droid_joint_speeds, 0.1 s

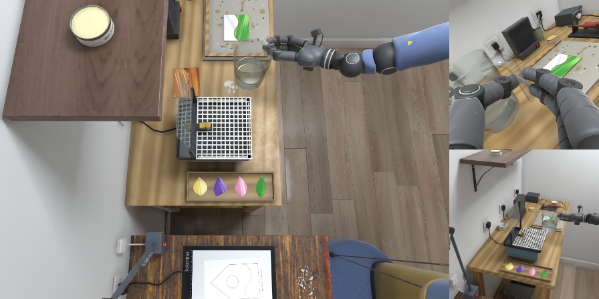R joints 43 114 -88 114 26 -26 -141, 553 -922 1021, 85 -43 -30, -53 -70 -48, 7, tips 0 -18 175, 15 4 176, -15 18 178. Torso joints 692. Camera 710 -336 1900, 0 -25 -97, -100 0 0

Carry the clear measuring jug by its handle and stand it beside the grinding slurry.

[-0.06, -0.19, -0.23, -0.11, 0.38, -0.10, -0.11, 1.00, 0.000, 0.000, 0.000, 0.000, 0.000, 0.000, 0.000, 0.000, 0.000, 0.000]
